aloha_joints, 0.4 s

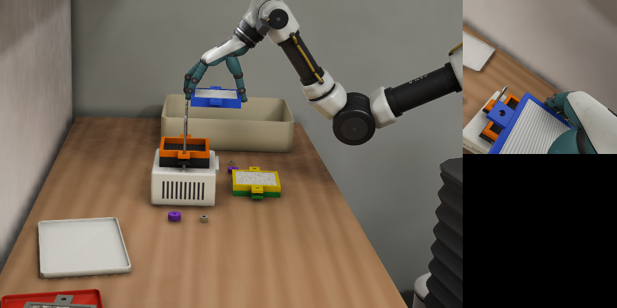R joints 54 24 95 20 -107 10, 587 -380 228, 1 4 -100, 98 -18 1, 96, tips 15 -14 122, 21 109 122, 4 108 124, -13 108 121, -27 100 105. Torso joints 297. Base. Camera 948 1263 623, -23 -93 -30, -97 22 5
[0.934, 0.423, 1.655, 0.350, -1.860, 0.182, 1.00, 0.015, -0.014, 0.122, 0.021, 0.109, 0.122, 0.004, 0.108, 0.124, -0.013, 0.108, 0.121, -0.027, 0.100, 0.105, 0.297, 0.000, 0.000, 0.000]

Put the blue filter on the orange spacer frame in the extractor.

[1.107, 0.305, 1.301, 0.209, -1.682, 0.070, 0.96, 0.014, 0.022, 0.126, 0.021, 0.088, 0.127, 0.004, 0.097, 0.125, -0.013, 0.100, 0.123, -0.028, 0.103, 0.103, 0.297, 0.000, 0.000, 0.000]
